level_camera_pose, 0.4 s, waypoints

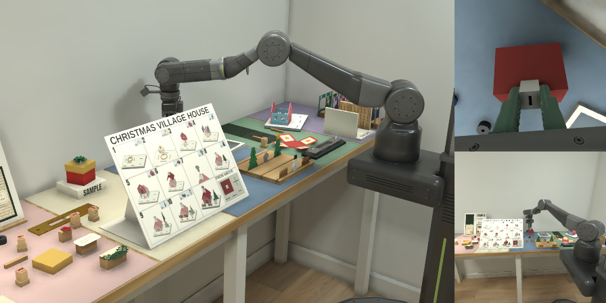R -186 635 1916, 0 100 -1, -1 1 100, 21. Base. Camera 1580, 1 34 94, 100 -2 0
R453659729500600499499501600021 B500500500

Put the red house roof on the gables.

R462647737500600499528501596000
